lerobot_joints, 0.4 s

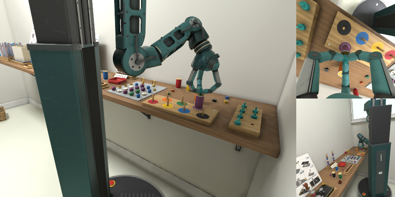R joints -31 -9 129 -39 -101 -127, 327 67 77, -1 -4 -100, -80 60 -1, 12, tips 0 -15 136, 12 7 136, -12 7 136. Torso joints 715. Base. Camera 119 -526 278, 1 93 -36, 100 0 3
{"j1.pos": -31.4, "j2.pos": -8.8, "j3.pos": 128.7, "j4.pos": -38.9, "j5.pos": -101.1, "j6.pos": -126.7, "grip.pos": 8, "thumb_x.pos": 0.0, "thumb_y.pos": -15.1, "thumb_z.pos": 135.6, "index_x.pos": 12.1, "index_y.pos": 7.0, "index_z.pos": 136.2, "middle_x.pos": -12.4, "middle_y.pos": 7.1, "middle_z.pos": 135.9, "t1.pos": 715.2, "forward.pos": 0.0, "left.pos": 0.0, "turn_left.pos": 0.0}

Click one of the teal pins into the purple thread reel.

{"j1.pos": -31.0, "j2.pos": -9.4, "j3.pos": 126.8, "j4.pos": -38.5, "j5.pos": -99.0, "j6.pos": -125.4, "grip.pos": 0, "thumb_x.pos": 0.0, "thumb_y.pos": -7.1, "thumb_z.pos": 130.6, "index_x.pos": 0.1, "index_y.pos": -1.0, "index_z.pos": 126.2, "middle_x.pos": -1.3, "middle_y.pos": 0.9, "middle_z.pos": 127.2, "t1.pos": 715.0, "forward.pos": 0.0, "left.pos": 0.0, "turn_left.pos": 0.0}
